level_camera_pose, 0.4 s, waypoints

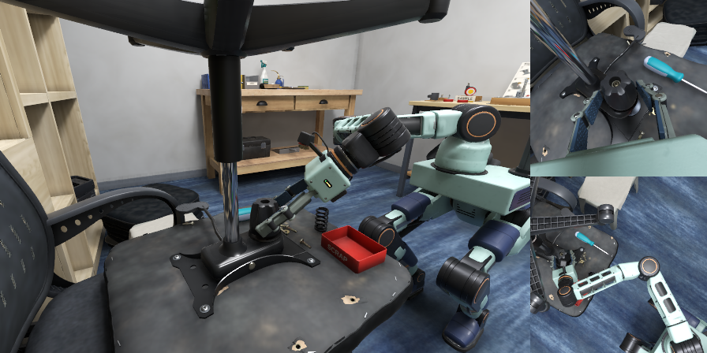R 9 263 486, -73 68 11, 15 -1 99, 77. Base. Camera 886, 0 33 94, 100 0 0
R502566372427568511515499599077 B500500500

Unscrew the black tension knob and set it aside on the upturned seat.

R502566372427568511514499599038
